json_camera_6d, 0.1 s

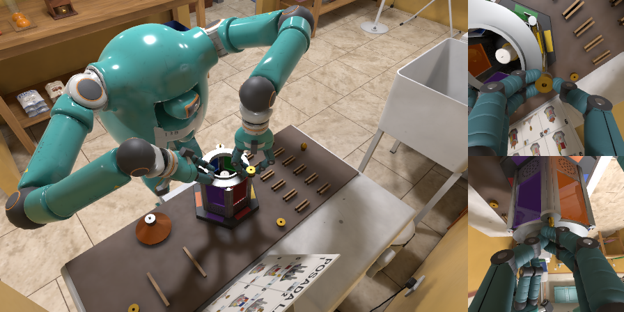R -64 43 763, 52 18 84, -65 -56 52, 0, tips 0 -4 145, 12 2 145, -12 3 146. L 46 34 777, 0 67 74, 100 5 -4, 14, tips 0 16 145, 12 -15 146, -12 -15 146. Base. Camera 777, 0 -67 -74
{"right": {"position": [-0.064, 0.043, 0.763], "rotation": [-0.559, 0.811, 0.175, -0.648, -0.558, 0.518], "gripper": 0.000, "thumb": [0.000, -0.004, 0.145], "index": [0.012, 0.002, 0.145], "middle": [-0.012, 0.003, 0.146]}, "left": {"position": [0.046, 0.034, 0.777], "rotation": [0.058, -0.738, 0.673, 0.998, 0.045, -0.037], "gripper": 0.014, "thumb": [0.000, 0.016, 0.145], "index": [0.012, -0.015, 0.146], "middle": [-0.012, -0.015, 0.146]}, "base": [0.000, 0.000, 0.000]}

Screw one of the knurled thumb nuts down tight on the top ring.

{"right": {"position": [-0.065, 0.048, 0.768], "rotation": [-0.566, 0.807, 0.170, -0.648, -0.563, 0.513], "gripper": 0.000, "thumb": [0.000, -0.001, 0.143], "index": [0.012, 0.000, 0.145], "middle": [-0.012, 0.000, 0.145]}, "left": {"position": [0.045, 0.035, 0.776], "rotation": [0.535, -0.624, 0.570, 0.845, 0.397, -0.359], "gripper": 0.001, "thumb": [0.000, -0.001, 0.138], "index": [0.012, -0.004, 0.142], "middle": [-0.012, -0.002, 0.141]}, "base": [0.000, 0.000, 0.000]}
